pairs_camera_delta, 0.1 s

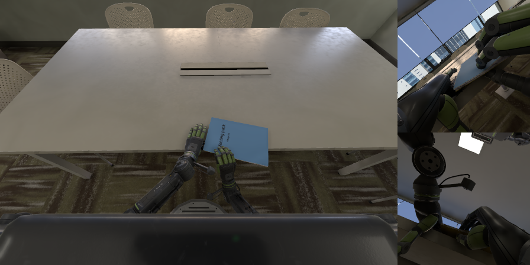R 83 87 679, -32 -86 40, 5 -44 -90, 8, tips 18 38 125, 21 54 122, 4 67 125, -13 68 122, -28 70 109. L 4 68 762, 11 11 99, -22 97 -8, 96, tips 15 36 106, 27 -143 97, 4 -153 102, -17 -145 97, -37 -121 88. Base. Head 0 57. Camera 1379, 0 -54 -84

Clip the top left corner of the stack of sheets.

R: position x=-7 y=+0 z=+2 rotation rx=-0.1 ry=+0.0 rz=+0.0 grip=-8 thumb thumb_x=+1 thumb_y=+3 thumb_z=-1 index index_x=+0 index_y=-3 index_z=-1 middle middle_x=+0 middle_y=+0 middle_z=+0 ring ring_x=+0 ring_y=+0 ring_z=+0 little little_x=+0 little_y=+0 little_z=+0 | L: position x=-2 y=+11 z=+12 rotation rx=-0.1 ry=-0.6 rz=-0.2 grip=-1 thumb thumb_x=+0 thumb_y=+0 thumb_z=+0 index index_x=+0 index_y=+0 index_z=+0 middle middle_x=+0 middle_y=+0 middle_z=+0 ring ring_x=+0 ring_y=+1 ring_z=+0 little little_x=+0 little_y=-1 little_z=-1 | base forward=+0 left=+0 turn_left=+0.0 | head pan=-0.1 tilt=+0.0
